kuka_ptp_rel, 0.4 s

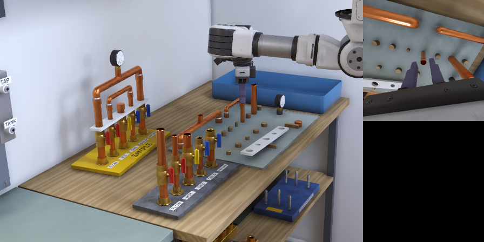R joints -16 94 100 94 87 80 76, 704 -277 98, 0 0 -100, 43 -90 0, 27. Torso joints 683. Base. Camera -157 1541 756, 49 -80 -34, -86 -51 -4

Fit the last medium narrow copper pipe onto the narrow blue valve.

PTP_REL {A1 0.50, A2 -2.24, A3 2.34, A4 -0.78, A5 2.29, A6 -2.17, A7 -0.07}
